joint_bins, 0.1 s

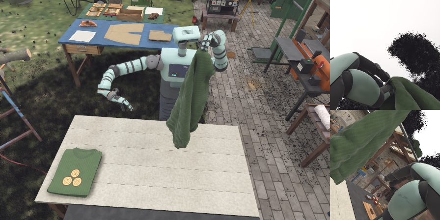R joints 43 78 -23 80 161 -67 -44, 538 -344 391, 33 51 -79, 42 67 61, 81, tips 13 -11 103, 18 88 105, 3 89 106. L joints 120 30 -21 46 52 -53 31, 610 55 892, 87 -35 -34, -31 13 -94, 0, tips 15 -38 101, 18 -51 106, 2 -49 104. Torso joints 311. Base. Camera 1444 -91 1372, -69 -1 -73, -6 100 4

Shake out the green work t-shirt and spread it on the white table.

128 128 128 128 128 128 128 255 128 128 128 128 128 128 128 128 128 128 128 128 128 128 128 128 0 128 128 128 128 128 128 128 128 128 128 128 128 128
